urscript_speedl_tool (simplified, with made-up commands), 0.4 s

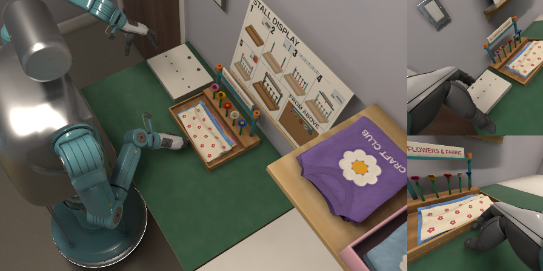R -71 1375 800, 25 77 59, 92 0 -39, 16, tips 15 26 124, 15 69 125, 7 44 74. L -220 1170 1076, 5 99 -13, -94 0 -34, 96, tips 15 12 123, 22 -104 125, 4 -107 125. Base. Camera 1399, 1 86 51, 100 -2 0

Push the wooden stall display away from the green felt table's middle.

right: speedl(in_tool([0.010, 0.009, 0.007, 0.00, 0.00, 0.00]), a=5)
right: rq_move(213)
right: set_thumb([0.000, 0.000, 0.000])
right: set_index([0.000, 0.000, 0.000])
right: set_middle([0.000, 0.000, 0.000])
left: speedl(in_tool([0.000, 0.000, 0.000, 0.00, 0.00, 0.00]), a=5)
left: rq_move(0)
left: set_thumb([0.000, 0.000, 0.000])
left: set_index([0.000, 0.000, 0.000])
left: set_middle([0.000, 0.000, 0.000])
set_base([0.000, 0.000, 0.000])
